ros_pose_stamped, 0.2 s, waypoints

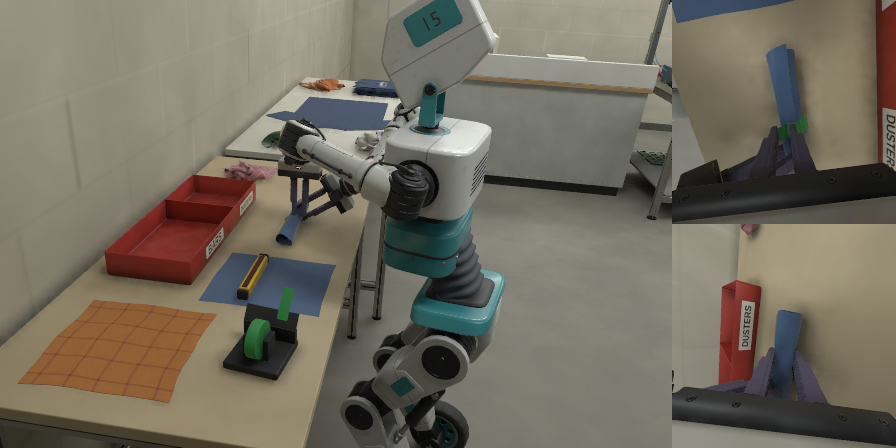R 495 -143 32, 79 22 -58, -55 -16 -82, 31. L 477 -95 56, 0 0 -100, 97 24 0, 20. Base. Camera -272 1360 770, 36 -84 -42, -91 -41 5
right_pose: {position: {x: 0.4949, y: -0.1429, z: 0.0321}, orientation: {x: -0.708, y: 0.535, z: -0.279, w: 0.367}}
right_gripper: {position: 0.0314}
left_pose: {position: {x: 0.4767, y: -0.0949, z: 0.0556}, orientation: {x: -0.618, y: -0.786, z: 0.001, w: 0.000}}
left_gripper: {position: 0.0196}
base: {forward: 0.0000, left: 0.0000, turn_left: 0.000}

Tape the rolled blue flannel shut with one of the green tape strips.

right_pose: {position: {x: 0.4946, y: -0.1430, z: 0.0326}, orientation: {x: -0.707, y: 0.536, z: -0.279, w: 0.368}}
right_gripper: {position: 0.0255}
left_pose: {position: {x: 0.4789, y: -0.0940, z: 0.0640}, orientation: {x: -0.618, y: -0.786, z: 0.001, w: 0.000}}
base: {forward: 0.0000, left: -0.0001, turn_left: 0.000}
